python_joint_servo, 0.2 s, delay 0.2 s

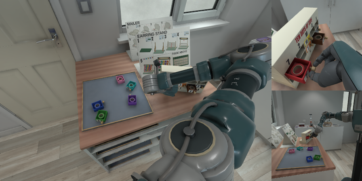R joints 62 99 -93 126 -139 104 16, 271 -553 921, 35 -54 -77, -84 -54 0, 5, tips 16 32 124, 16 60 126, 7 45 63, -10 43 56, -22 42 51. Torso joints 700. Base. Head -50 48. Camera 102 -66 1420, 43 -51 -74, -77 -64 0
arm.servo_j([1.081, 1.724, -1.627, 2.192, -2.433, 1.808, 0.280])
arm.gripper.move(0.005)
arm.move_thumb(0.016, 0.032, 0.124)
arm.move_index(0.016, 0.060, 0.126)
arm.move_middle(0.007, 0.045, 0.063)
arm.move_ring(-0.010, 0.043, 0.056)
arm.move_little(-0.022, 0.042, 0.051)
torso.move(0.700)
base.move(0.000, 0.000, 0.000)
head.move(-0.872, 0.833)

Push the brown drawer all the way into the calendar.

arm.gripper.move(0.013)
arm.move_thumb(0.015, 0.026, 0.124)
arm.move_index(0.015, 0.066, 0.125)
arm.move_middle(0.007, 0.043, 0.071)
arm.move_ring(-0.010, 0.040, 0.064)
arm.move_little(-0.021, 0.040, 0.057)
